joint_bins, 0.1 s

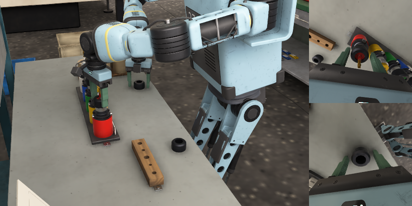R joints 78 57 -113 129 -129 68 19, 262 -249 16, 1 -1 -100, -89 45 -1, 73. L joints 97 21 -101 84 -92 78 -97, 494 90 148, 0 0 -100, 33 -94 0, 60. Torso joints 506. Base. Camera 650 1184 727, -27 -84 -48, -95 31 0

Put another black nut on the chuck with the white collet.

128 128 128 128 128 128 128 168 128 128 128 128 128 128 128 140 128 128 128 128
